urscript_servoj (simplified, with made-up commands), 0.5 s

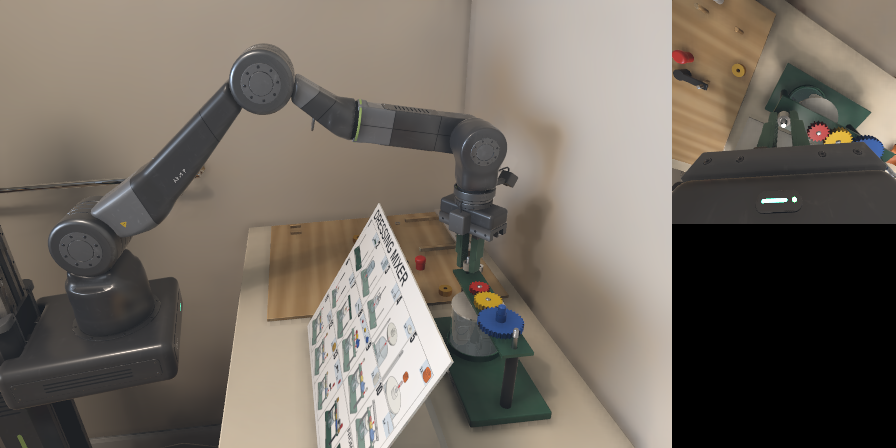R joints 10 59 42 0 79 -35, 727 -185 154, 0 0 -100, 42 -91 0, 17. Torso joints 531. Base. Camera 332 -893 632, 19 88 -44, 97 -23 -5
servoj([0.1767, 1.0315, 0.7266, 0.0001, 1.3845, -0.6140])
rq_move(216)
set_torso([0.531])
set_base([0.000, 0.000, 0.0000])

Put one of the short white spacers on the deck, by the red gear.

servoj([0.1770, 1.0396, 0.7344, 0.0003, 1.3691, -0.6145])
rq_move(191)
